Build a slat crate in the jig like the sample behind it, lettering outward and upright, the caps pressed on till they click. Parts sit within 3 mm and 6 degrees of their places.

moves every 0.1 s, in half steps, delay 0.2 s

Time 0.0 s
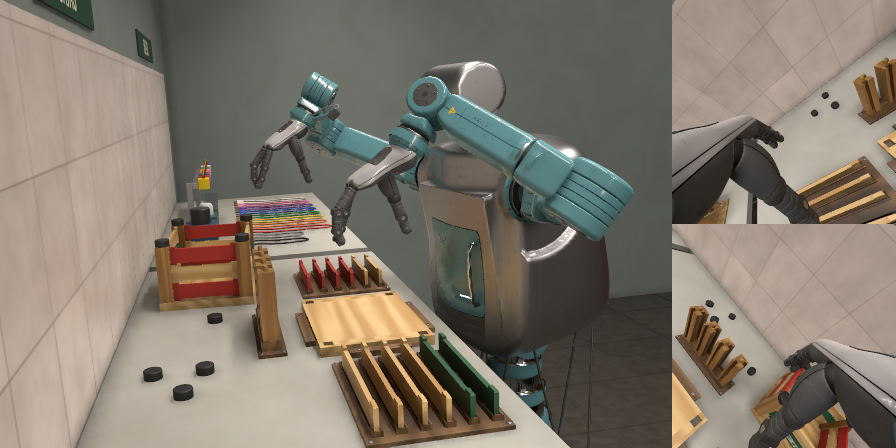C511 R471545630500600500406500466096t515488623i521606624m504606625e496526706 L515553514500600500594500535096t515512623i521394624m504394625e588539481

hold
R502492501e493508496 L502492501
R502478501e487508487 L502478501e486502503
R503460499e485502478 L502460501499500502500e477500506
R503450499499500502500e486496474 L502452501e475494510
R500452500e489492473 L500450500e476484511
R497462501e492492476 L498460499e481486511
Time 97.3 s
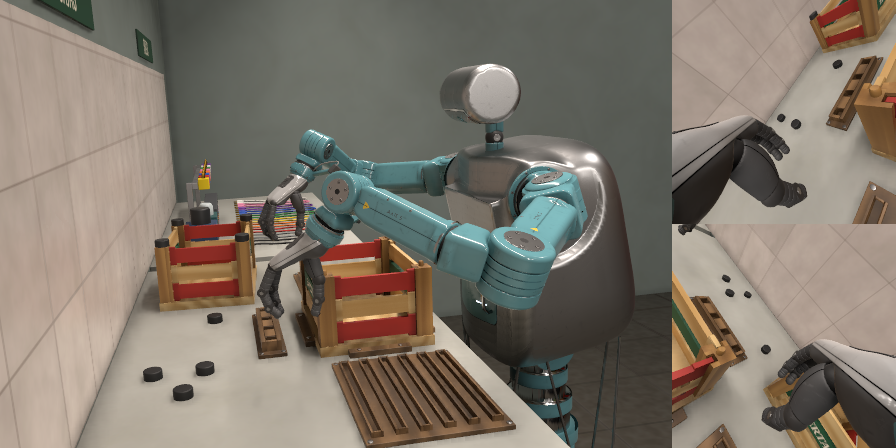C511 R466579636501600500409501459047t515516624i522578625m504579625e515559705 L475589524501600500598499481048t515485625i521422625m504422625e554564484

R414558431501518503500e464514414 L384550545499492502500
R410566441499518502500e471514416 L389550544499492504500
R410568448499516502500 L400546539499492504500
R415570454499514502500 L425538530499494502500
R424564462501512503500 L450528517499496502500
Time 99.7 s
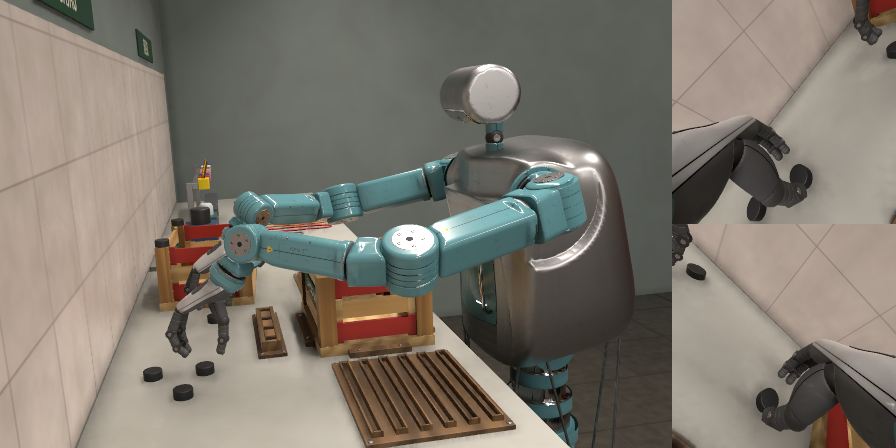C511 R430610609500600500401500483046t515517624i521577625m504579625e504568666 L437610540500600500600500490047t515484625i521422625m504422625e529568515

R500522500t500503500i500495500m500496500 L502520501t500497500i500505500m500505500
R500512500i500495500m500496500 L502512501t500496500i500505500m500504500
R500506500t500503500i500495500m500496500 L500506500t500496500i500505500m500504500
Rt500503500i500495500m500496500 Li500505500m500504500
Ri500495500m500496500 L499500502t500496500i500505500m500504500
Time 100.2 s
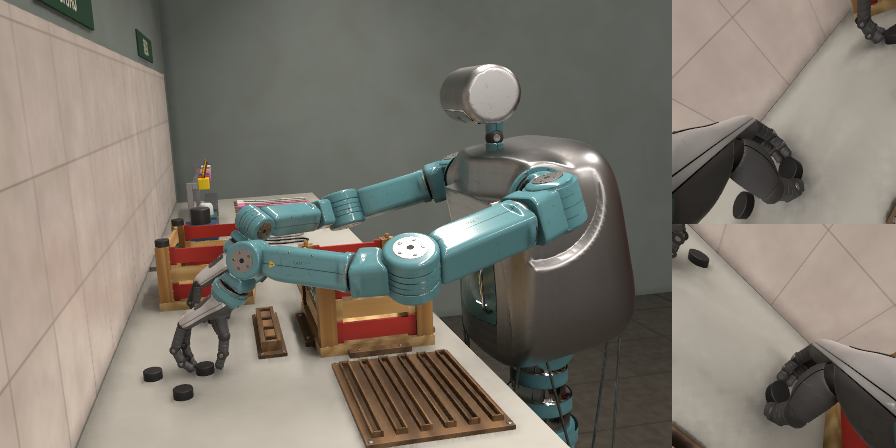C511 R430616609500600500401500483034t516523624i521571625m504574625e505571666 L437616540500600500600500490033t516477624i521430625m505429625e530570515

Rt500499500i500499500m500496500 Lt500501500i501500500m500505500
R500496500m500496500 L500496500t500498499i500502499m499500500
R502488501m500496500 L502488501t500493499i500504499
R511468502500496500500t500503499i500497499m500501500 L509468501500504500500t500488497i499507498m500501499
R526450505500488500500t500508499i500495499m501500500e498478535 L521452504500508500500t500492498i500505499
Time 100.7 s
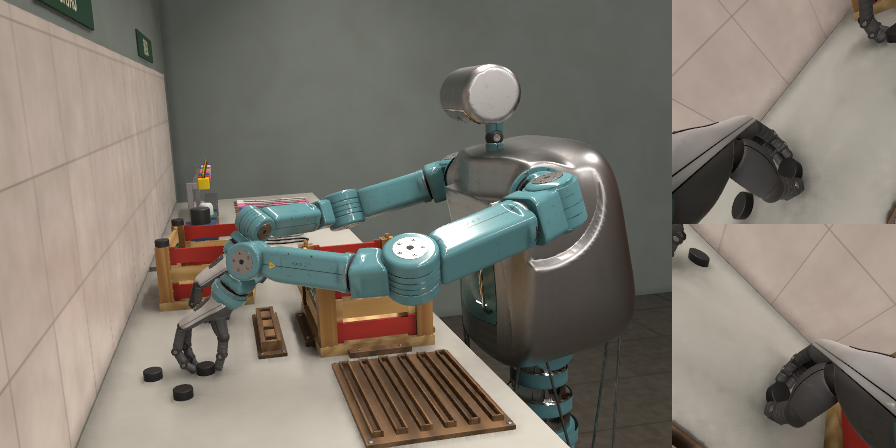C511 R430615609500600500401500483030t515522624i521568626m504568625e505570666 L437615540500600500600500490029t515476624i521433625m504431625e530570515

R551430510500472500500t500511498i500493498m500499499 L542442509500518500500t501493499i500506499m500503499
R574416515500460500500t501511498m500497499 L562436515500526500500t501493499m500503499e530482441
R589412518500454500500i500493499m500496499 L580430517500534500500t501492499
R593412518501452498500 L591426519500540500500t501490498
R593414518501450498500 L595424520501542498500t501489498i499507498m500503499
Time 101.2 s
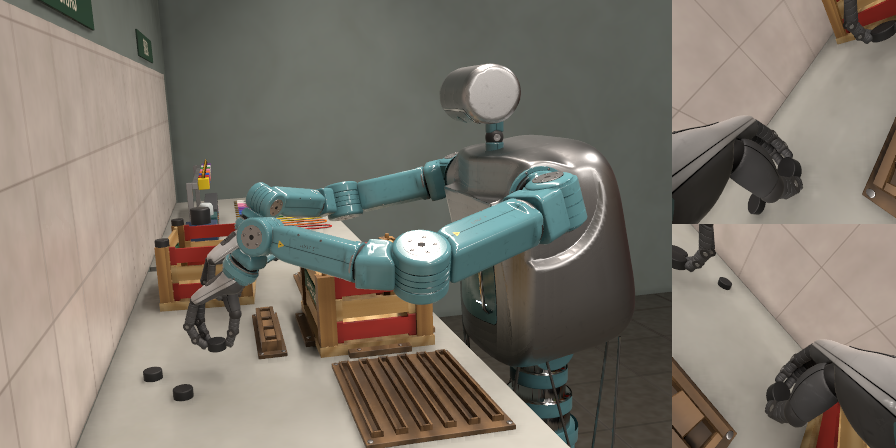C511 R442599612499600500407499462027t515525624i521566625m504569625e506565682 L447602542500600500597500475027t515475624i521434625m504431625e536566503

R596416518499448497500 L597422521499542497500
R599422520499446497500e518470553 L597420521499544497500
R604426521501444498500 L597420521501544498500
R608434521501442498500 L598426522501544498500
R614444523499440497500 L600434523501544498500
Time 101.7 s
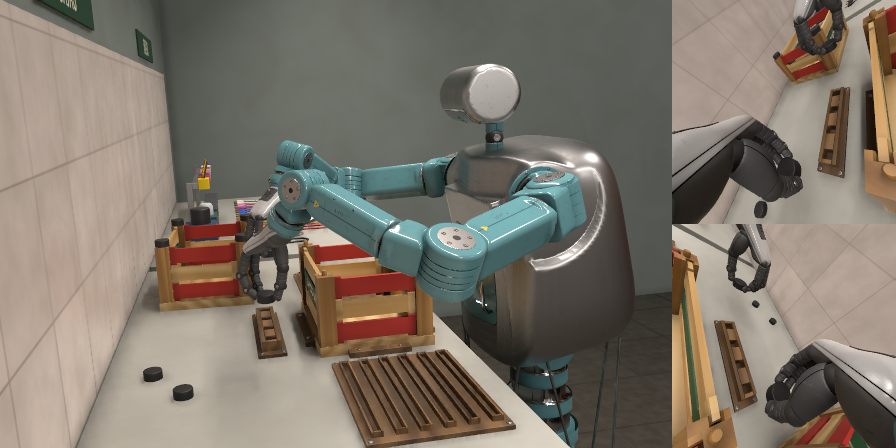C511 R467578617499600500434499425027t515525624i522565626m504568625e511558697 L472581547499600500581500441026t515474624i521434625m504432625e544560491

R619458523499436497500 L604448523501546498500
R622468523499434497500 L612464523499550497500e524488478
R623482524501434498500 L618480525499552497500e527494477
R625494525501434498500 L621490527501554498500
R623502524501434498500 L623494528501554498500
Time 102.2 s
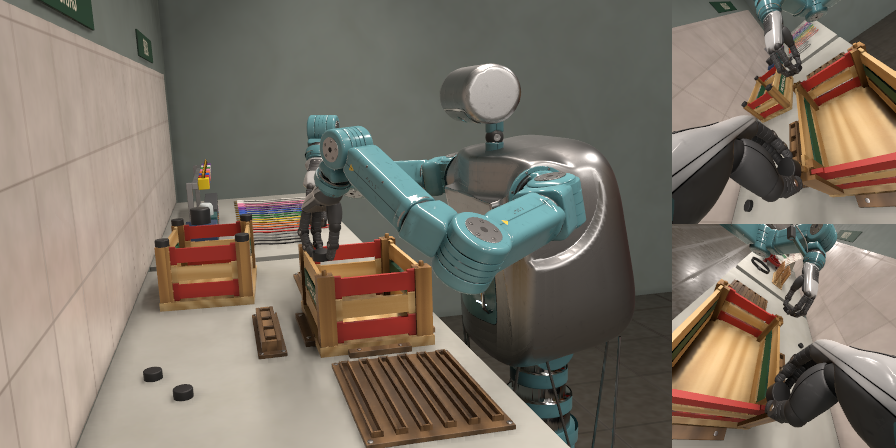C511 R498566622499600500484500401027t515525624i522565626m504568625e515556705 L500568553499600500550500413026t515474624i521434625m504432625e550557485

R614506523501438496500 L621496527501554496500
R592508517501450496500e504508505 L612496523501550496500
R563510513499464497500e504506505 L598498522501544498500
R536516507499480497500 L574502518501534498500
R518522502501490498500 L552506513501524498500
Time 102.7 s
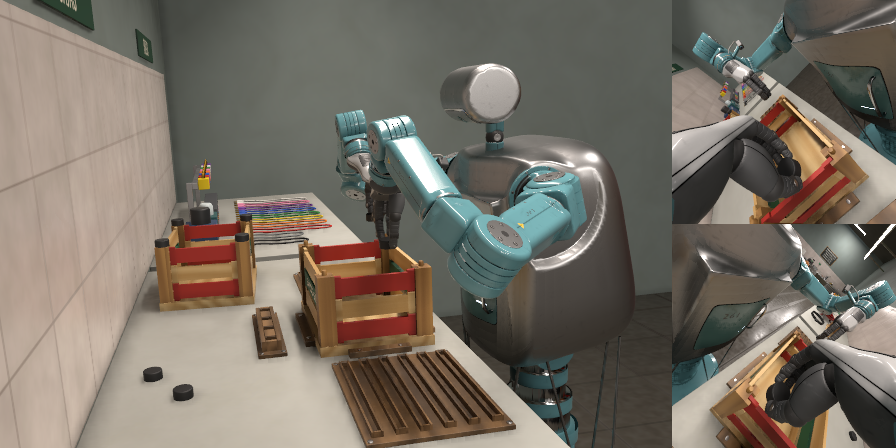C511 R526567628499600500535500406027t515525624i522565626m504568625e518559708 L530566560499600500506500400026t515474624i521434625m504432625e554558483

R506522502 L531514508501514498500
R500518500 L514522504501506498500
R500512500 L504524501
L500520500
hold
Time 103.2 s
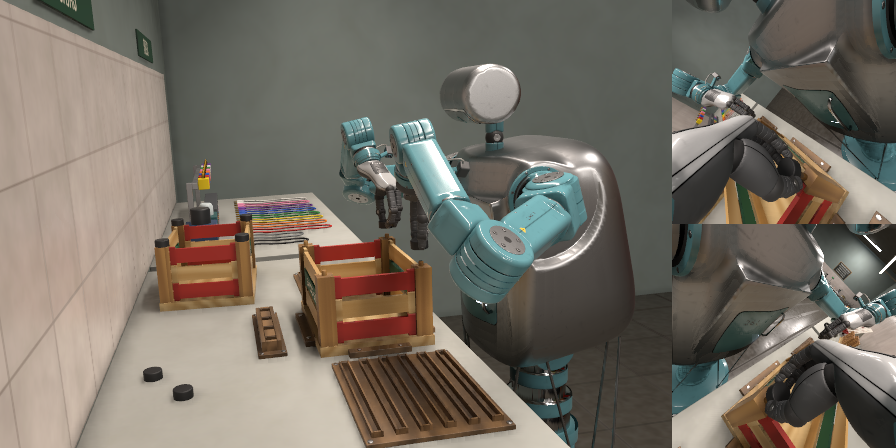C511 R529572629500600500541500409027t515525624i522565626m504568625e519561709 L540570562500600500491500400026t515474624i521434625m504432625e555561482

hold
L500500500
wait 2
R500504500 L502504501
R502508501 L502510501
R502514501 L502514501
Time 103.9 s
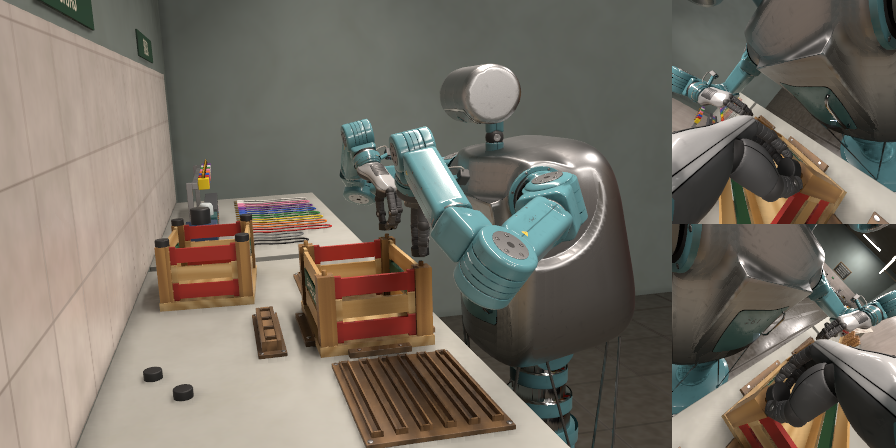C511 R529572628500600500541500409027t515525624i522565626m504568625e519562709 L540572562500600500491500400026t515474624i521434625m504432625e556562482

R500516500 L500516500
R500516500 L500516500
R500514500 L500516500
R500510500 L500512500
R500506500 L500506500
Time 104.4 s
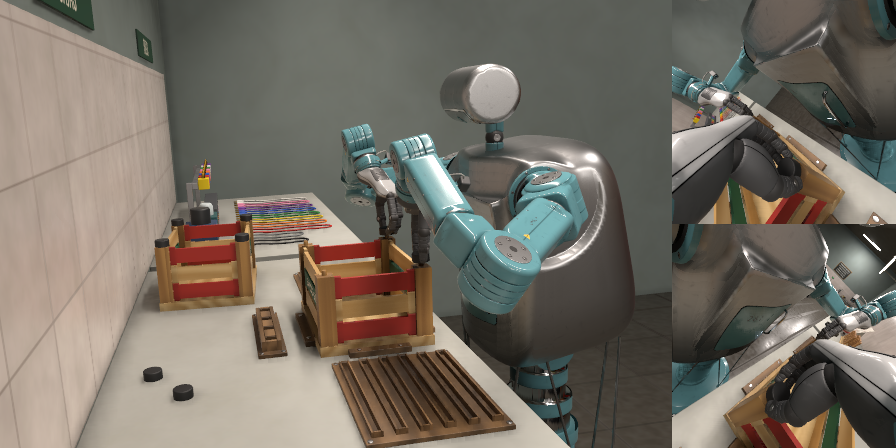C511 R530576629500600500541500409027t515525624i522565626m504568625e520564710 L541576562500600500491500400026t515474624i521434625m504432625e557564481

L500502500
hold
hold
Rt501505499i499497499m500498499
R500498500t501500500i500499500m500499500
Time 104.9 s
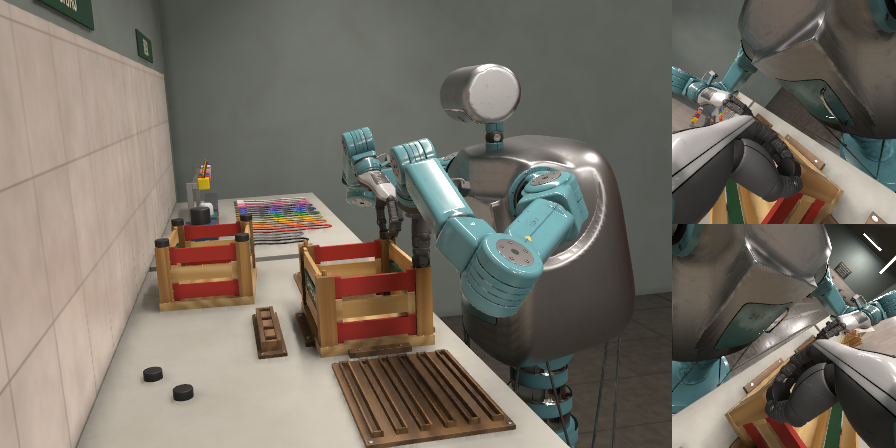C511 R530577629500600500541500409027t515525624i522565626m504568625e520564711 L541577562500600500491500400026t515474624i521434625m504432625e558565481

Rt500499500i500501500m500501500 Lt500490497m501503499
R500496500t500499500i500502500m500502500
R500496500t499498500i500503500m500503500
R500494500t500497500i500503500m500503500
R500488500t499494500i500508500m500505500
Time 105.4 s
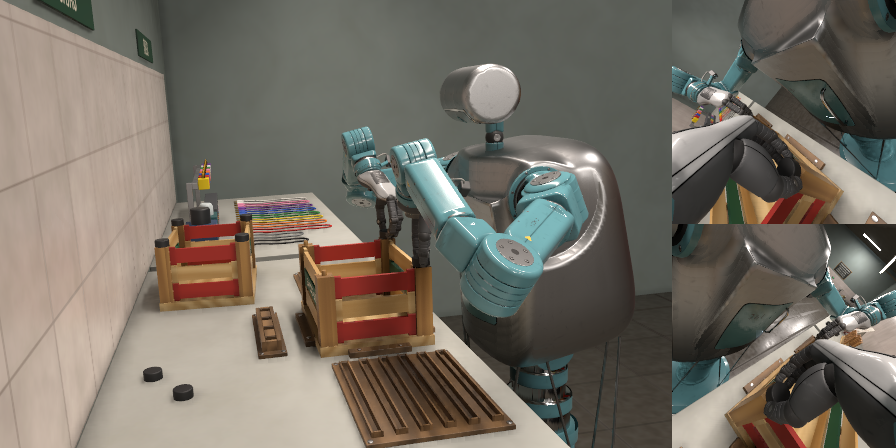C511 R530576629500600500541500409031t516523624i522568626m504570625e520564710 L541577562500600500491500400026t514474624i521434625m504432625e558565481

R500482500t499504500i500496500m500497500 Lt501492499i500505499
R500482500t500511500i500488500m500490500 Lt500497500i500502500m500501500
R500488500t500513500m500488500 L500498500t500501500i500499500m500499500
R500492500t500512500i499493499m500489500 L500496500t500501500i500499500m500498500
Rt500504500i499496499m500495500 Lt500501500i500498500m500498500
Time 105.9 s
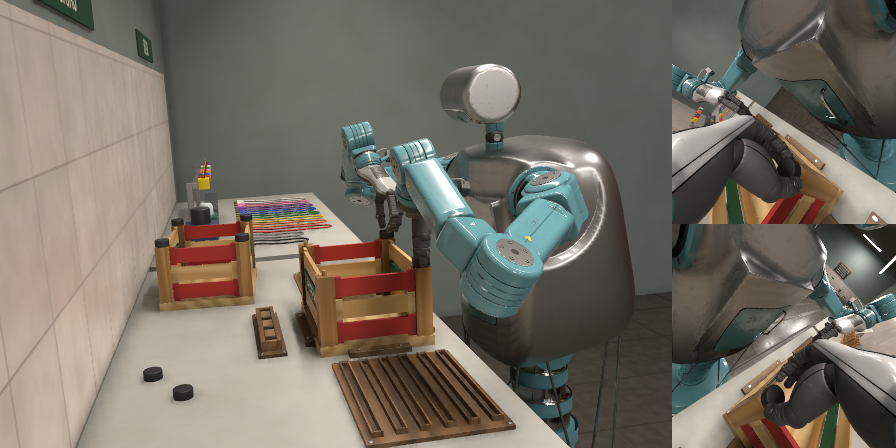C511 R530573629500600500541500409019t515529624i522561626m504564625e519562709 L541577562500600500491500400028t514476624i521434626m504431625e558565481

R500498500t500504500m500496500 L500496500t500502500i500497500m500497500
Rt500501500i500498500m500499500 L500496500t500506500i500493500m500495500
R500502500t500505498i500496499m500498499 L500488500t501505500i500493500
Rt500501500i501500500m500499500 L500482500t501495500i500504500m500503500
R500504500t500504499i500498499m500498499 L500482500t501487500i500513500m500510500
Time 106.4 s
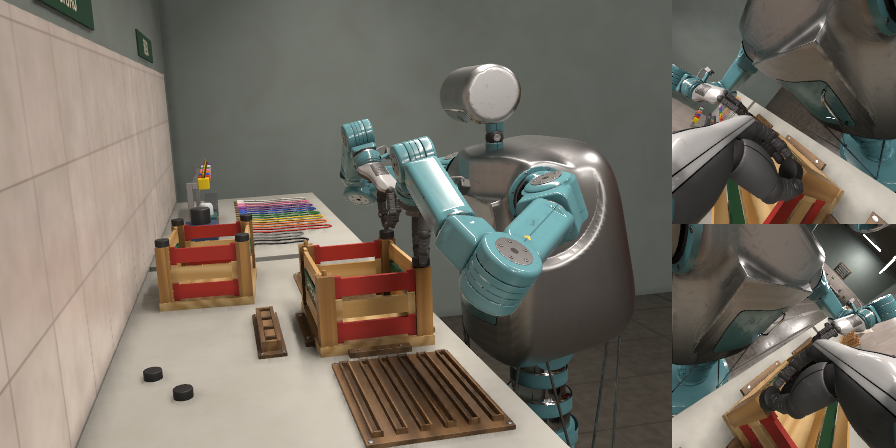C511 R530572629500600500541500409007t515535624i521557625m504558625e519562709 L541575562500600500491500400039t514481624i521427626m504426625e557564481

R500504500t501507498i500497499m500497499 L500486500t500487500m500511500
R500506500t500500501i500501500m500501500 L500490500t500488500i500507500m500512500e498488499
R500508500i500502501m500501501 Lt500496500i500505500m500505500
R500514500 L500498500t500496500m500505500
R500518500 Lt500498499i500504499m500501500
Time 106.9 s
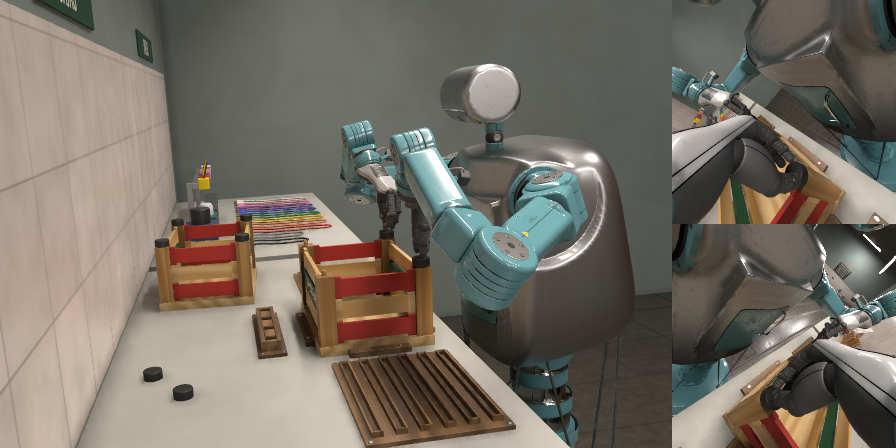C511 R530574628500600500541500409003t515538624i521556625m504557625e519562710 L541572562500600500491500400011t515466625i521440626m504440625e556561482

R499524502t499497500 L500502500t501493498i500506498m500502499
R499530502i500501500m500502500 L498504499t500499500i500501500m499500500
R499532502 L498504499t500497499i500502499m500501499
R499534502t499497501i500502501m500502501 L497504501t500495499i499503499m500502500
L497506501t500502501i500498501m500501501
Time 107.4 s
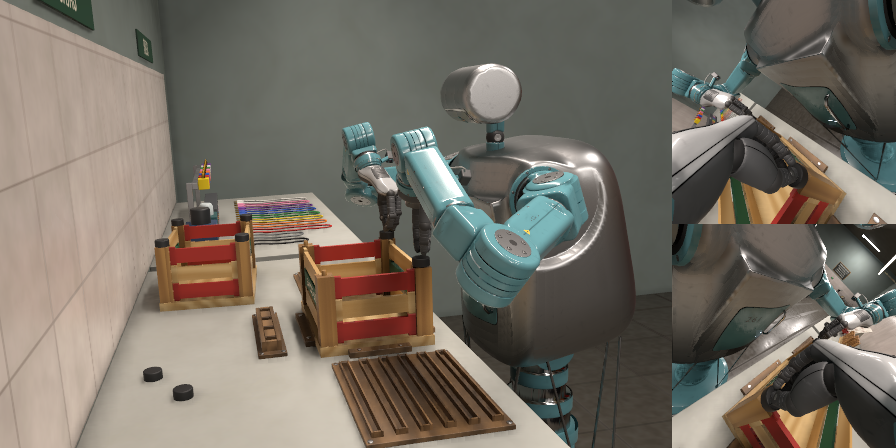C511 R530574628499600500541500409004t515537624i521556625m504556624e520563710 L541572562500600500491500400004t516462624i521445625m504441625e556562481

R497502501500500500500t500502500i500499500m500500501 L497500501i500497501
Rt501507498i500497499m500499500
Rt501509497i500495498m500497499
R502502501
hold
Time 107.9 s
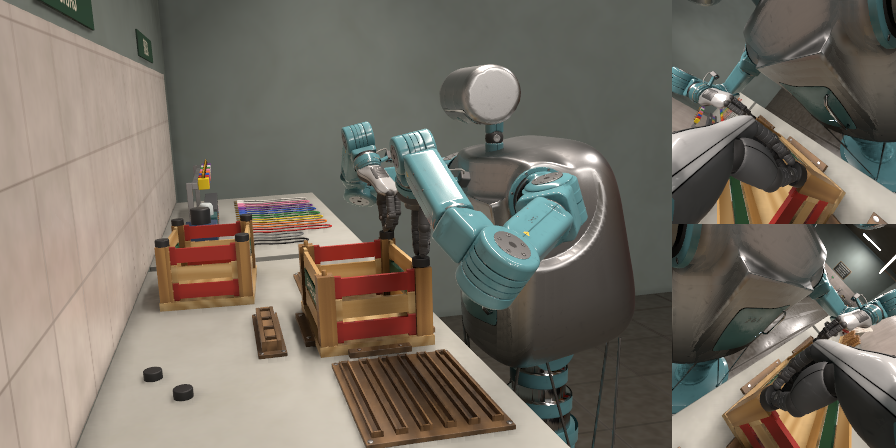C511 R529574628500600500541500409000t516540623i521554624m504556625e519563710 L540573562500600500491500400005t515463625i521443625m504442626e556562482

Rt499494502i500504501m500504501
Rm500504501 L500504500
R499500502t499492502i500505501m500505501 L500508500
R494482508500508500500t500487501i500511501m500510501 L500514500
R485458519500518500500t500480501i500518501m500516501 L500518500
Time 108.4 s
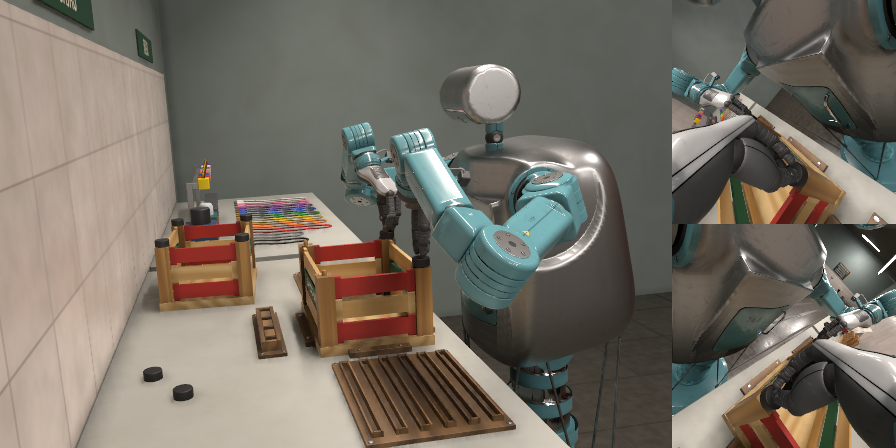C511 R529574628500600500541500409002t515540623i521556624m504557625e519563710 L541573562500600500491500400006t515464625i521443625m504442626e556562481

R469454540500540500500t500481500i500518500m500517500 L500522500
R453468560500562500500t500486500i500513500m500513500 L498528499i500499500
R445482576500576500500 L500530500
R441488578501578498500 L498532499t499500500
R440488576501578498500
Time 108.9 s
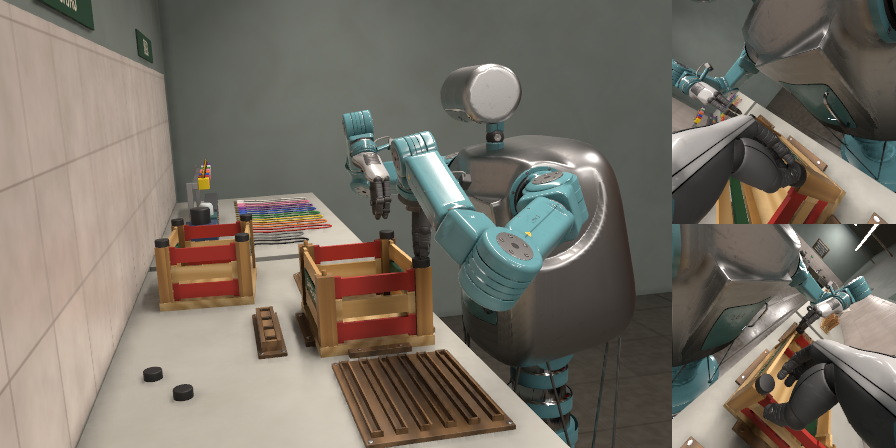C511 R522566638499600500507500400045t515517624i521577625m504577625e532556723 L541574562499600500491500400006t515464624i521443625m504443625e557562481

R499502494500496500500 L497502498500500500500
Li500499501
hold
hold
R503498502500500500500
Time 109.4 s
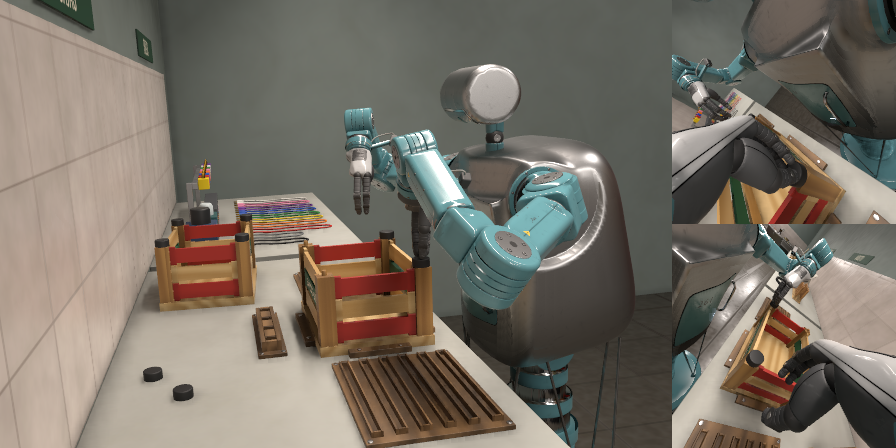C511 R517565644500600500487500401048t515515624i521578625m504578625e536556726 L540574562499600500491500400006t515464624i521442626m504442626e556562481

hold
Lt501500500
hold
Lt501499500i500500499m501500500
Lm501501499
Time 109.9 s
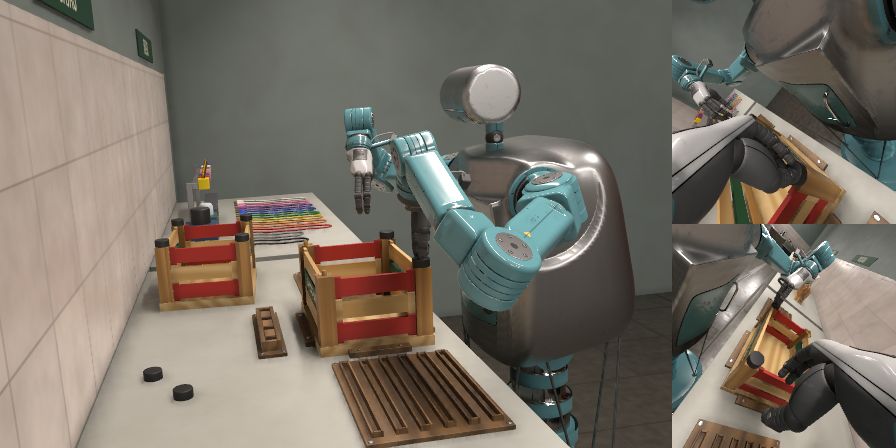C511 R518565644500600500487500401048t515515624i521578625m504578625e536555726 L540574562499600500491500400006t515464625i521443626m504443626e557562481

L499492494500496500500t501504499i500495499m501495499
L495468485500486500500t501511499i500489500m500489499
L488454463500470500500t500516500i500485501m499484501
L480460436500446500500t500518501i500483501m499483501
L474476416501428498500
L474486409501422498500t500507500i500494500
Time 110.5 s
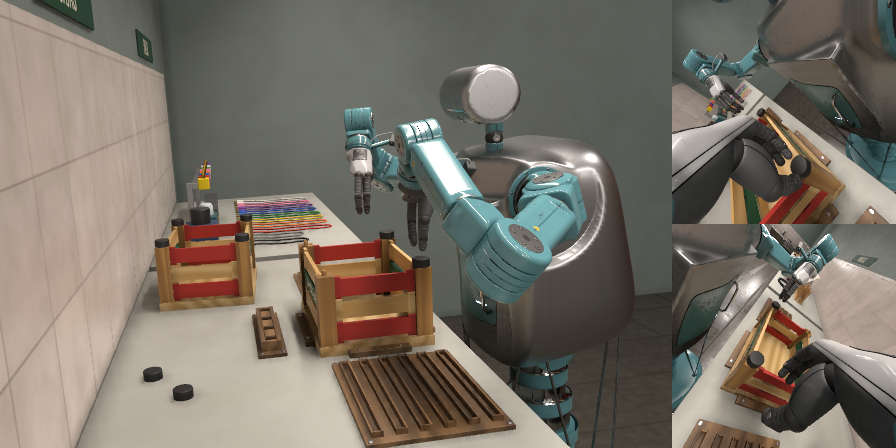C511 R518565644500600500487500401048t515515624i521578625m504578625e536555726 L538567554499600500513500401035t515478624i521428626m504428625e564558477

L473488410498422499500
L473490410498422499500
L471492409500424500500
L473494410500424500500
L476496420498432499500
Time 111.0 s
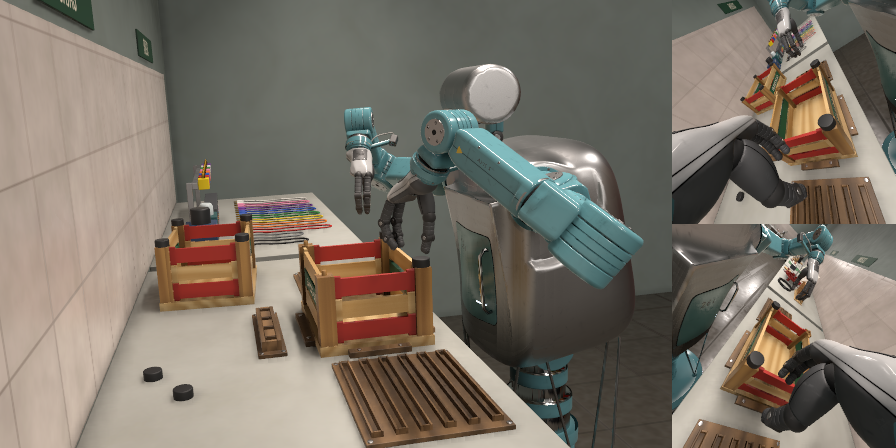C511 R518565644500600500487500401048t515515624i521578625m504578625e536555726 L531563530500600501575500434048t515485624i521422626m504421626e591551469

L481500437497446501500
L487504458499464502500
L492506476500480500500
L495504489500490500500
hold
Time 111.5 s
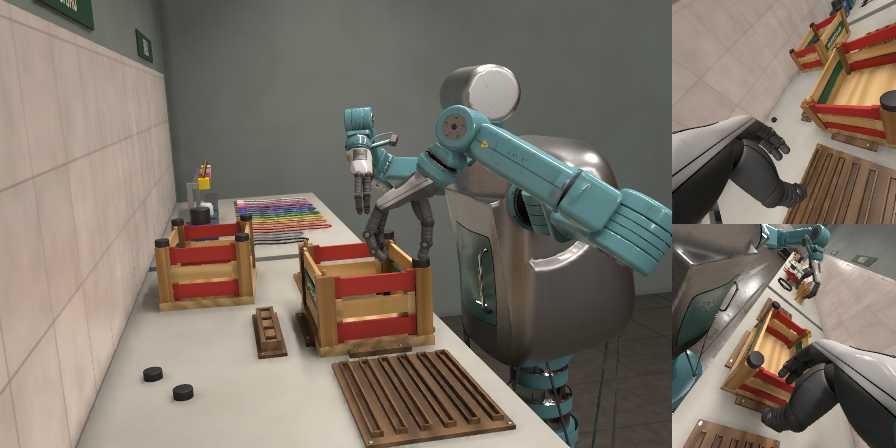C511 R518565644500600500487500401048t515515624i521578625m504578625e536555726 L526564515500600501596500472048t515485624i521422626m504421626e600549469

hold
hold
B500500497
L500500500 B500500488
B500500475
B501500461
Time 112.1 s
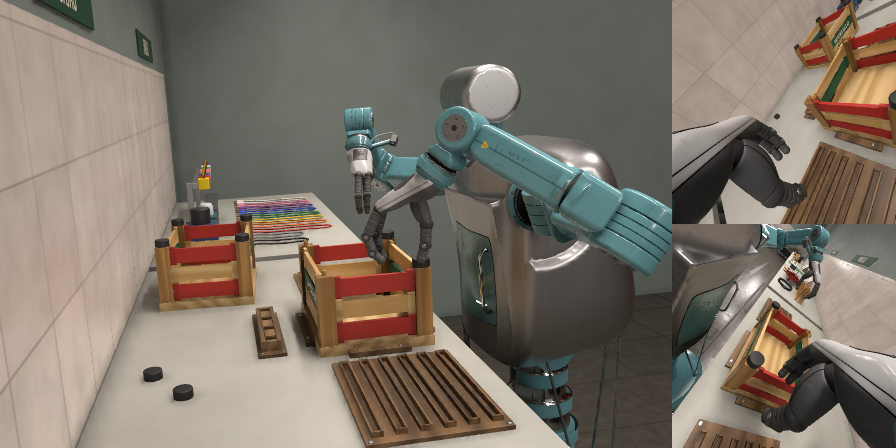C511 R518565646500600500485500401048t515515624i521578625m504578625e538555727 L525564517500600500596500472048t515485624i521422626m504421626e597549469

B501500449
B501499439
B501499432
B501500429
B501500428
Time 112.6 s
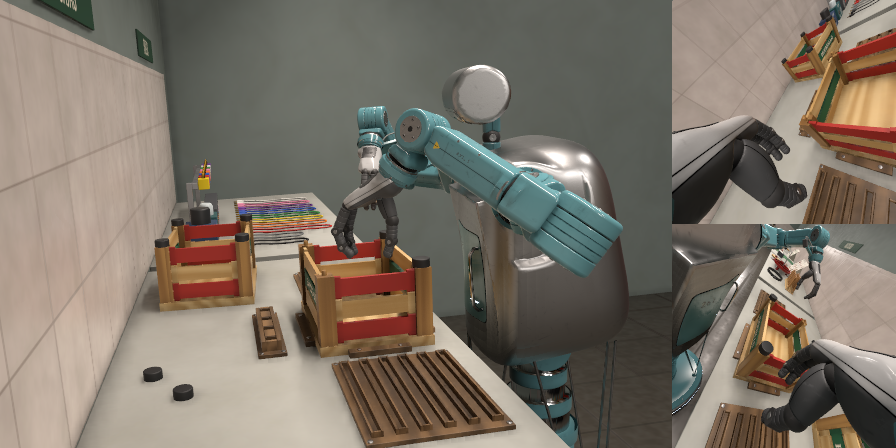C511 R528565664500600500466500406048t515515624i521578625m504578625e563555739 L507564536500600500588500453048t515485624i521422626m504421626e569549474

B501499430
B501499435
B501500443
B501500453
B501500465
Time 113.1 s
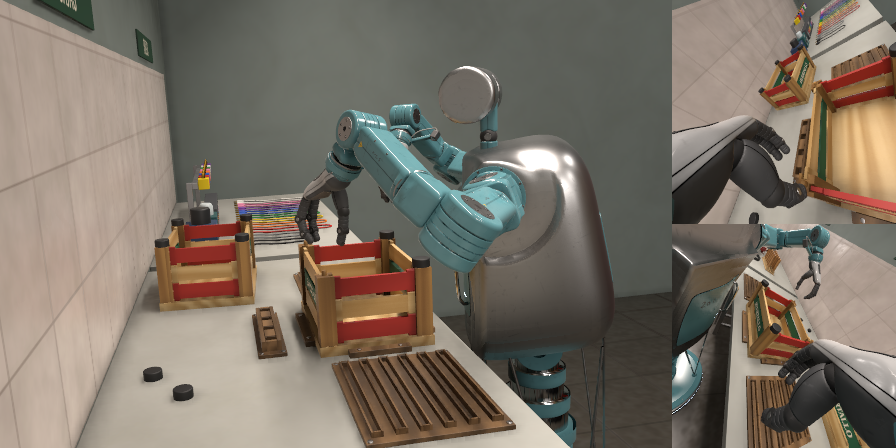C511 R543565682500600500444500417048t515515624i521578625m504578625e598555747 L493564563500600500574500433048t515485624i521422626m504421626e536549490

B500500479
hold
hold
hold
hold
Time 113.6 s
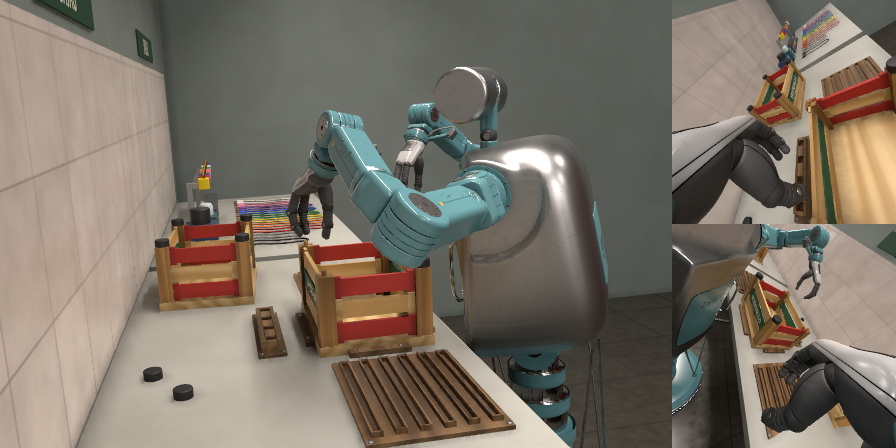C511 R550565687500600500437500422048t515515624i521578625m504578625e607555748 L489564573500600500568500427048t515485624i521422626m504421626e528549495

hold
hold
L476506486500494500500
L448516473500486500500
L422532458500478500500
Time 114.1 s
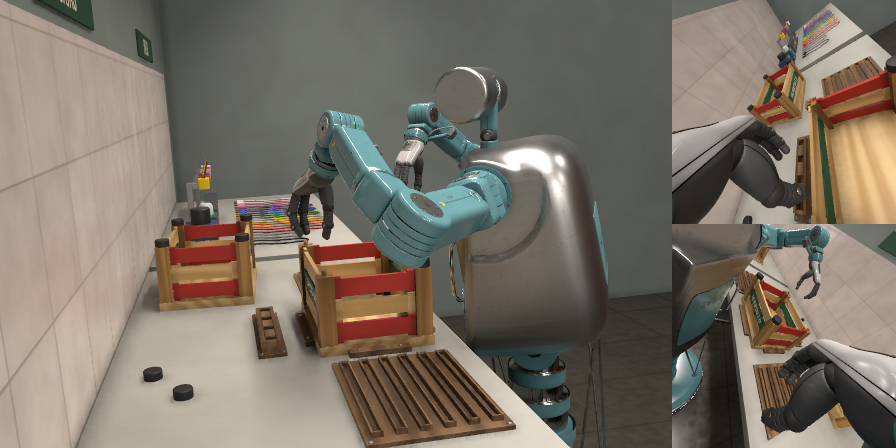C511 R550565688500600500437500422048t515515624i521578625m504578625e607555748 L486564571500600500570500429048t515485624i521422626m504421626e528549495

L406548450500472500500
L397558446500470500500
L395560445499470502500
L395562445499470502500
L395562445499470502500
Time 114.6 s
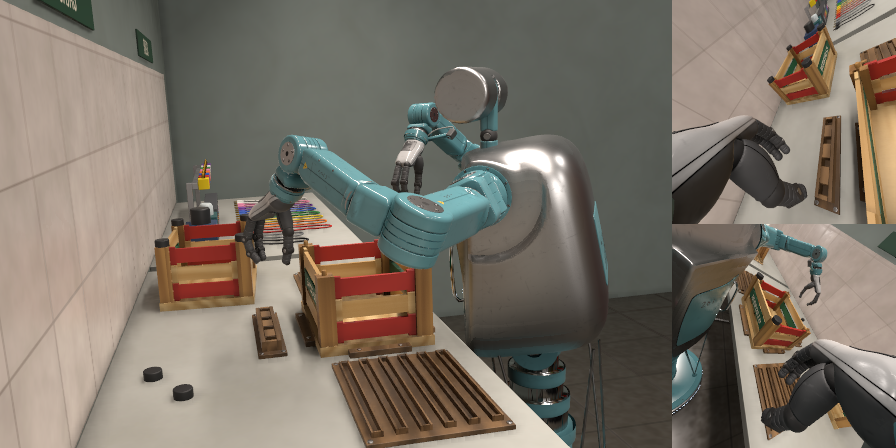C511 R550565687500600500437500422048t515515624i521578625m504578625e607555748 L461578558501600501586500448048t515485624i521422626m504421626e528551495

L395564445499470502500
L395564445499470502500
L395564445499470502500
L397564446499470502500
L402562449499470502500
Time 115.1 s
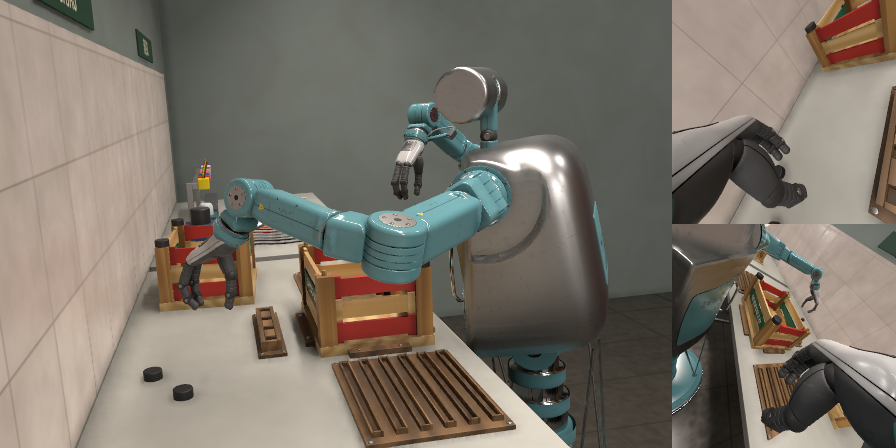C511 R550565687500600500437500422048t515515624i521578625m504578625e607555748 L436592545501600501596499471048t515485624i521422626m504421626e519559501

L410558455499474502500e454526548
L433546468499480502500
L457532479498488503500
L478522490498494503500
L491516496
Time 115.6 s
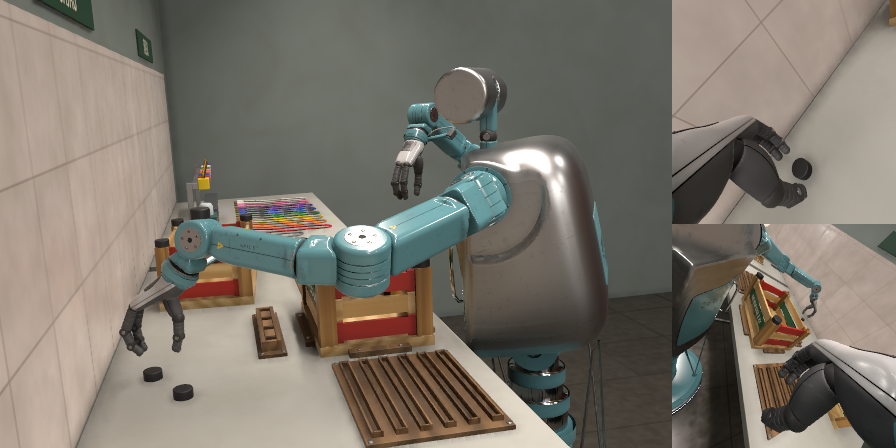C511 R550565688500600500437500422048t515515624i521578625m504578625e607556748 L415606534501600500600499491048t515485624i521422626m504421626e509565512

hold
hold
hold
hold
L496506509t500497500i500502500m500501500
L493514517t500493499i500504499m500503499
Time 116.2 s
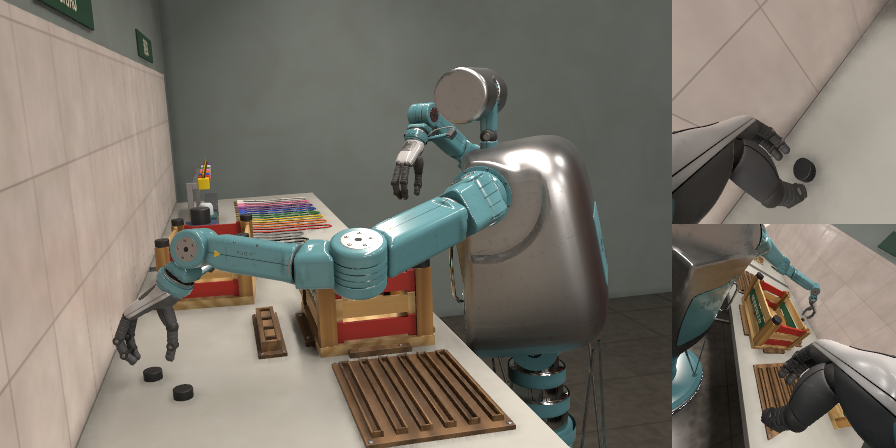C511 R550565687500600500437500422048t515515624i521578625m504578625e607556748 L415608534500600500600500491048t515485624i521422626m504421626e508566513

L495520516503498499500t500498500i500501500m500501500
L498522506t500495500i500503500m500502500
L500524500500500500500i500504500m500504500
L500526500i500505500m500505500
L500522500t499497500i500505500m500505500
